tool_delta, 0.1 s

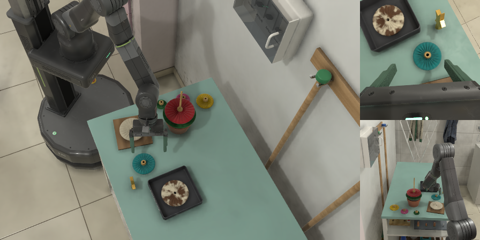R -45 1382 656, 3 89 -46, -100 0 -6, 110. Base. Camera 1454, 5 87 49, 100 -5 0

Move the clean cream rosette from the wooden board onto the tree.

R458526480497499505500 B500500500
